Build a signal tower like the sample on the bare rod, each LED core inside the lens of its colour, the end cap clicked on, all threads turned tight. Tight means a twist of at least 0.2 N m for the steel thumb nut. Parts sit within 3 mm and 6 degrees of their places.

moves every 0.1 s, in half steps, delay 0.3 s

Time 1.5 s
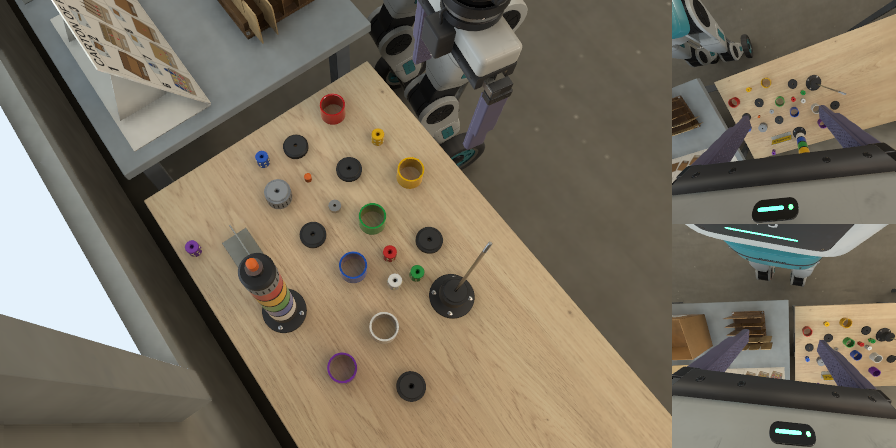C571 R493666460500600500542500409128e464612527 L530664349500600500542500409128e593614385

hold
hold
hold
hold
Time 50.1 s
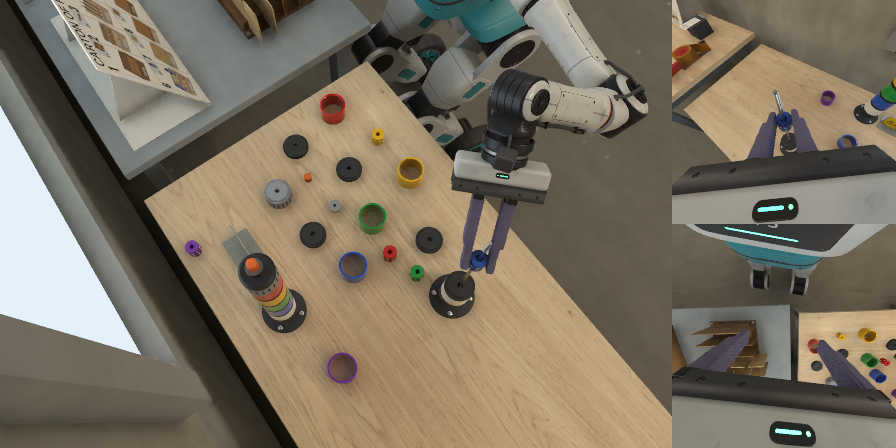C571 R496712461500600500542500409128e467658529 L546721306487571431402500519027e611718377

L500588500e521534525
L500584500e520526522
L500570500e513520517
L500554502
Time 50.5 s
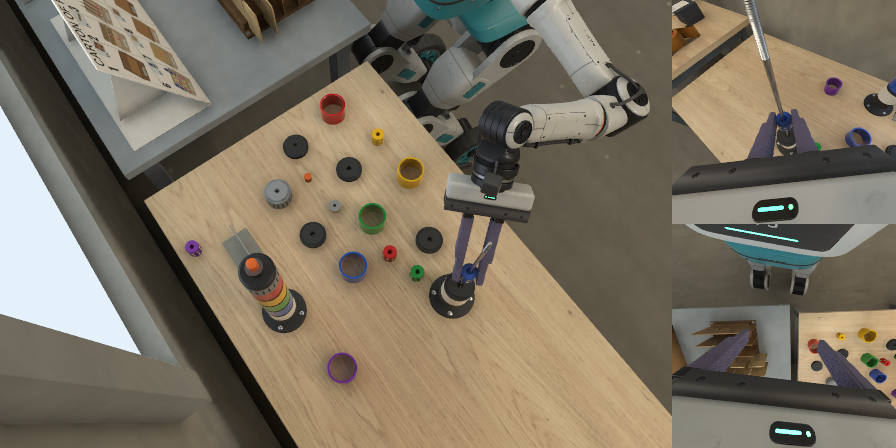C571 R496712461500600500542500409128e467658529 L546741306487571431402500519027e616727383

L500534502
L500520500500500500519
L500510500
hold
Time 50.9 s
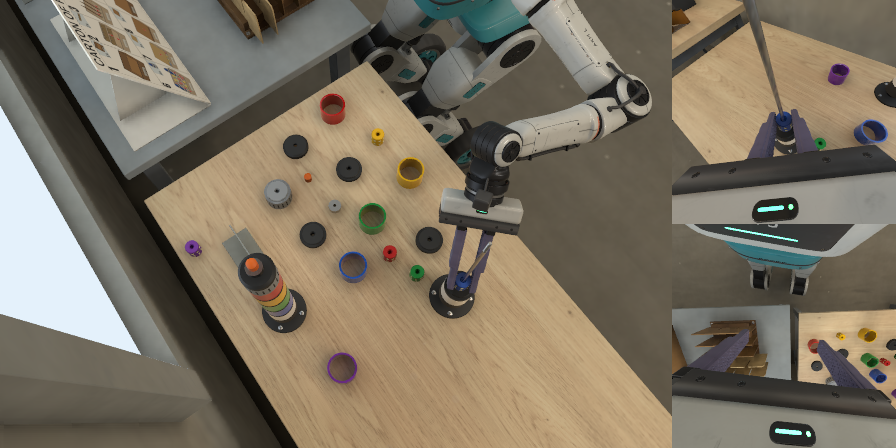C571 R496712461500600500542500409128e467658529 L546754307486571431402500519027e619730386

hold
hold
hold
hold
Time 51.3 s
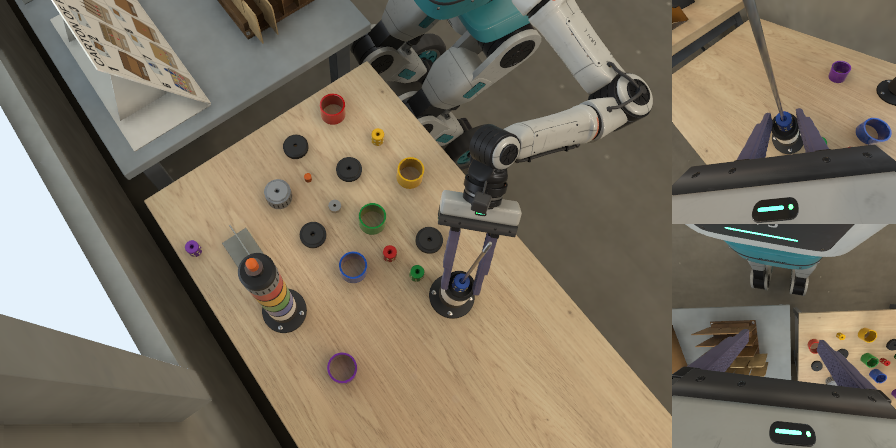C571 R496712461500600500542500409128e467658529 L546755307487571431402500519046e619730386

hold
L504494519
L508488542500500500532
L511482568500502500500e516524524
L505480585500506500500e515528528
L469484579500516500500e506510511
L430494563500524500500e491488486
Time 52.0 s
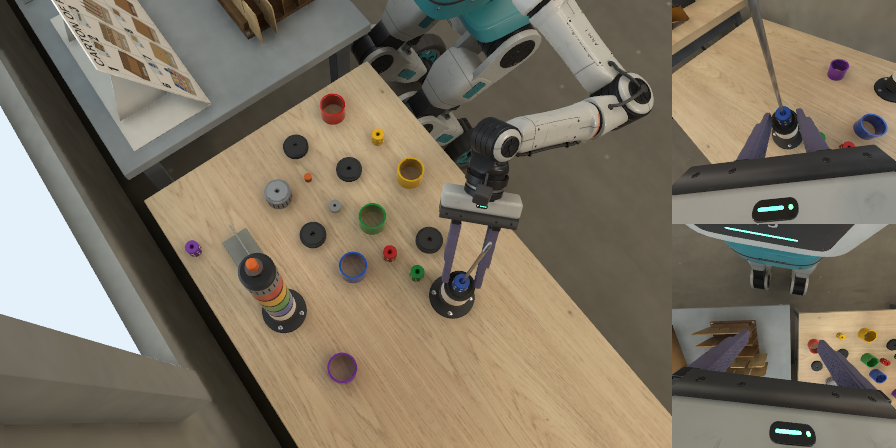C571 R496712461500600500542500409128e467658529 L547753311486571431402500519046e620731388

L406506540500528498500e478474467
L396512521502532500500e471466461
L392516506502534500500e472450459
L395522497500534500500e472432459
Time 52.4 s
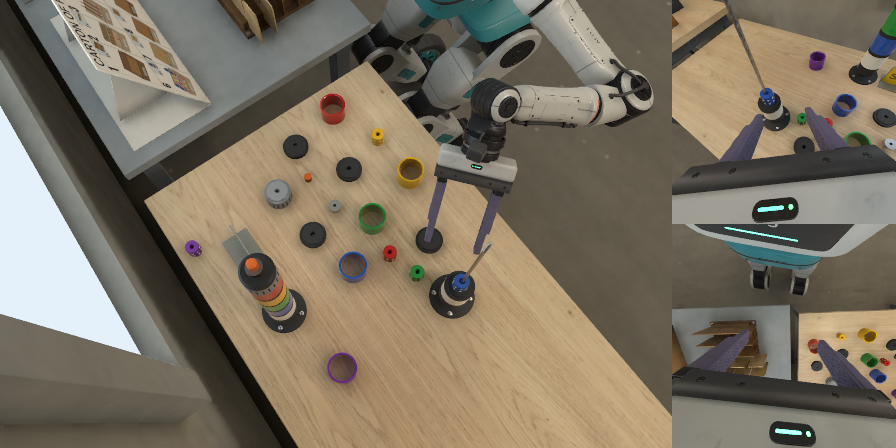C571 R496712461500600500542500409128e467658529 L538751328477570433405500532078e620732388

L397530485500534500500e467428461
L404538478502532502500e458438465
L421544478502528502500e463456474
L441548480500524502500e469470481
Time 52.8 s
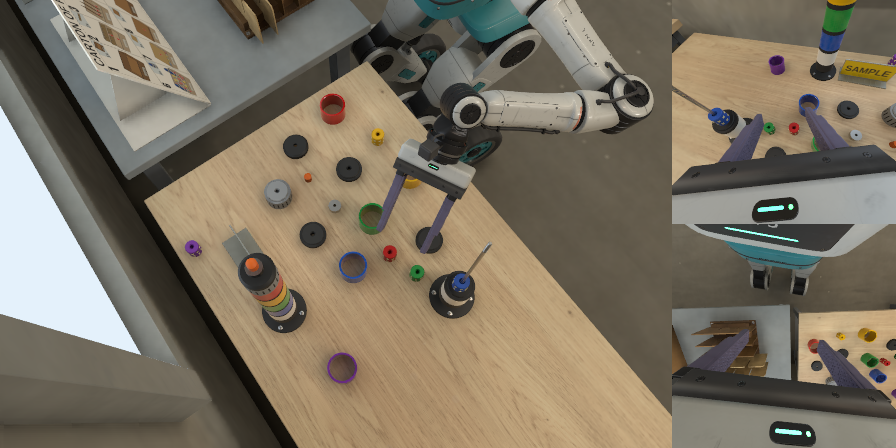C571 R496712461500600500542500409128e467659529 L515755329462571440416501554078e613718378

L464542484498516502500
L484532490500510502500
L495516495
hold
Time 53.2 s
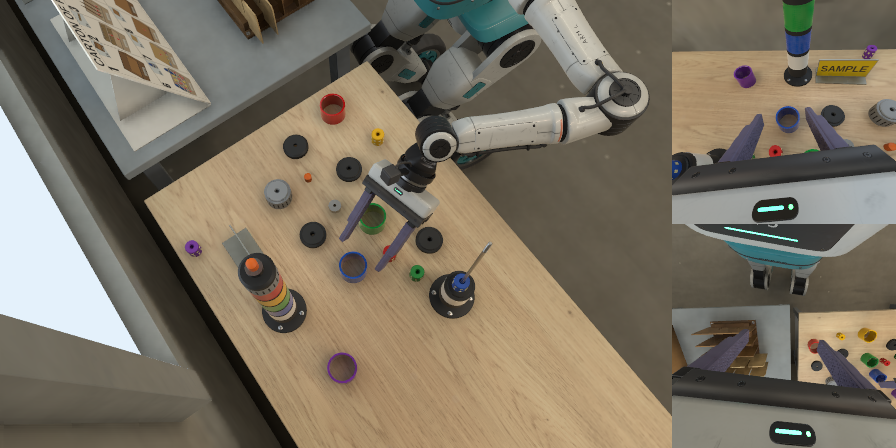C571 R496712461500600500542500409128e467658529 L500763325452571448427500568078e606711374

L500500498
hold
hold
hold
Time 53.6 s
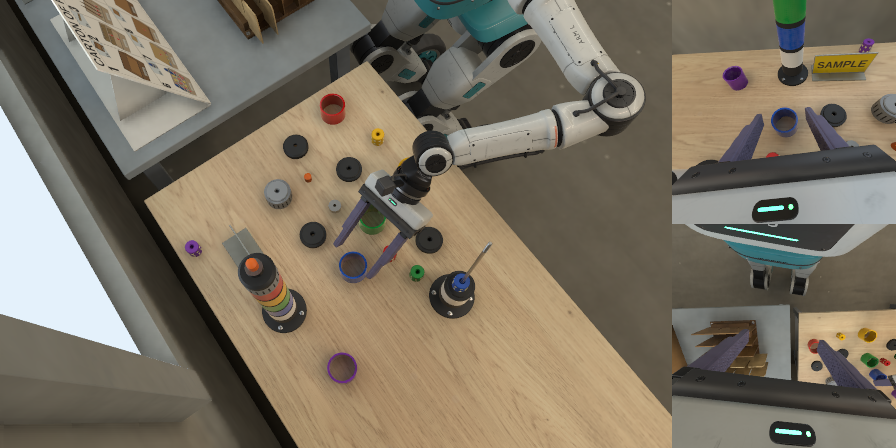C571 R496712461500600500542500409128e467658529 L498768324449571451430500571078e605711374

L495514495
L490530490
L488542487
L492546490
L493538494
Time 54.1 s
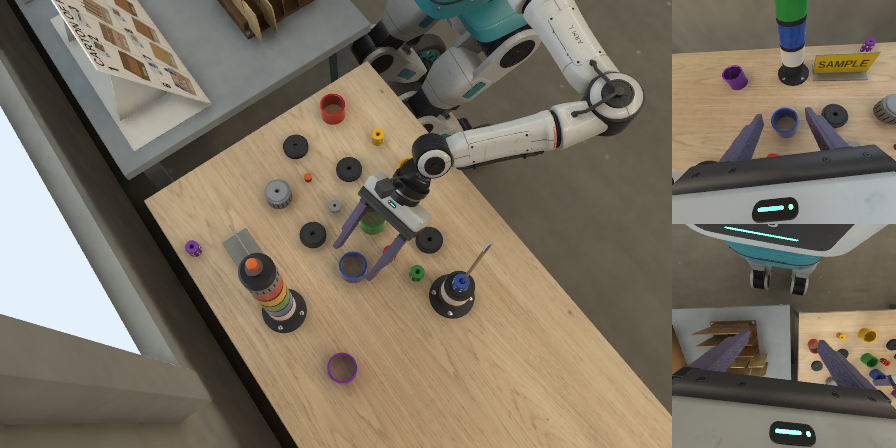C571 R496712461500600500542500409128e467658529 L497771323449571450430500571078e603710373

L496528497500500500474
L500514500
L500506500
L500502500
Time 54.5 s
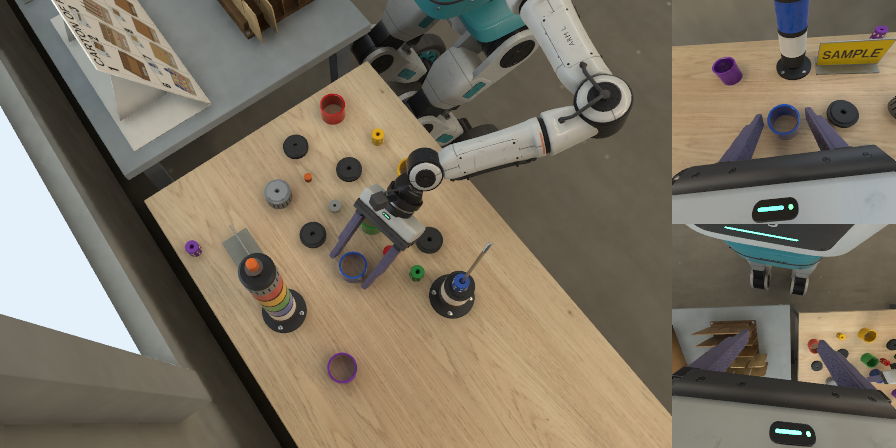C571 R496712461500600500542500409128e467658529 L496779321449571450430500571078e599708371

hold
hold
hold
hold
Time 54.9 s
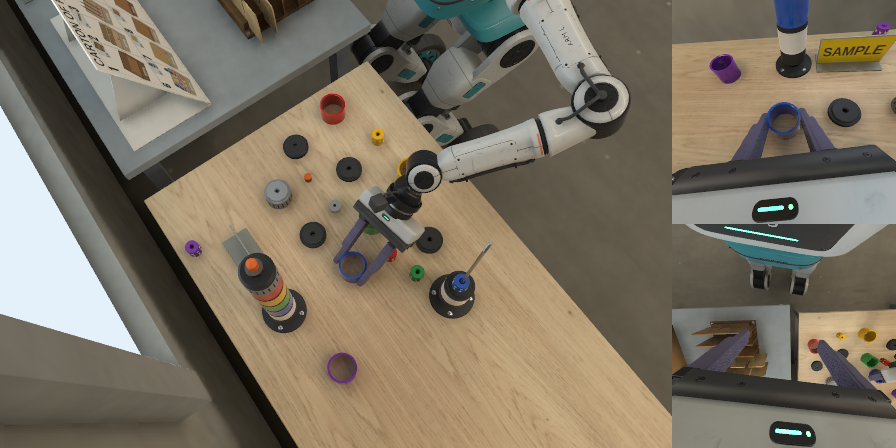C571 R496712461500600500542500409128e467658529 L496780321449571450430500571056e599708371

L500478500
L502450498
L509420496500494500500
L515402495500488500500
L522394490500484500500
L529394488500484500500
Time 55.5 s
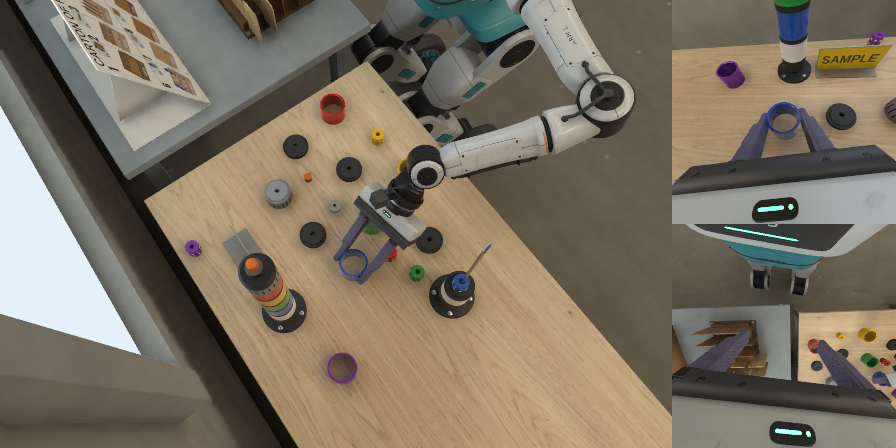C571 R496712461500600500542500409128e467658529 L497770321450571450429500570056e602709372

L536396485500482498500
L538396485500482498500
L538396485498480500500
L538396485498480500500
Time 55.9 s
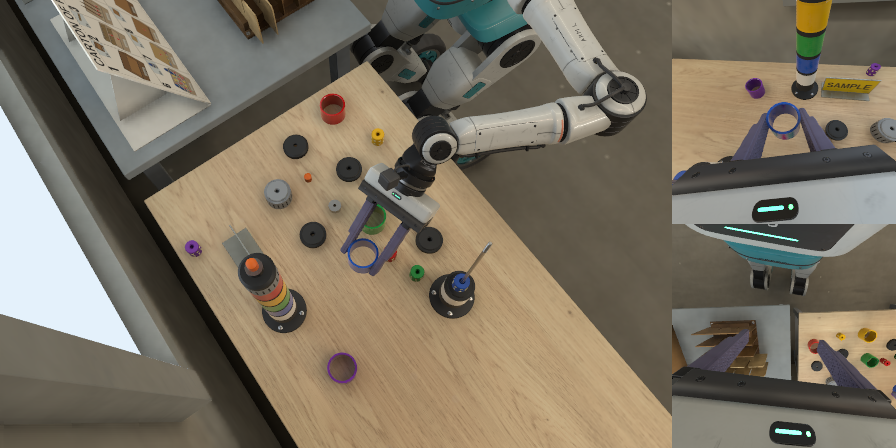C571 R496712461500600500542500409128e467658529 L503747318457571444421500561056e604709373

L538396485500480500500
L540396486500480500500
L540396486500480500500
L542398486500480500500
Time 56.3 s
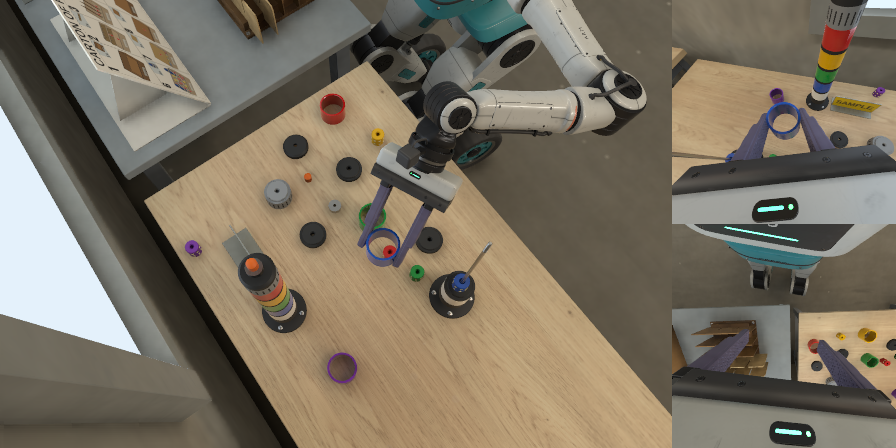C571 R496712461500600500542500409128e467658529 L510727316464571439414500550056e603707373

L544400487498480500500
L550402486498480500500
L561410484500482498500e484462501
L573422482500484498500
